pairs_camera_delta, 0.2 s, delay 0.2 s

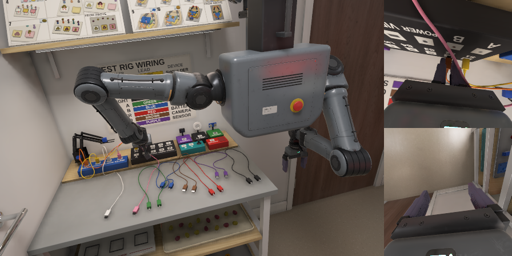R 539 207 1204, 10 90 41, -98 17 -13, 94. L -259 87 1221, -11 25 96, -97 18 -16, 15. Base. Camera 1431, -10 -90 -41

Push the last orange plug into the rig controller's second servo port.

R: position x=+1 y=+0 z=+0 | L: position x=+1 y=+10 z=+5 rotation rx=-0.5 ry=+0.0 rz=+0.0 grip=-15 | base forward=+0 left=+0 turn_left=+0.0
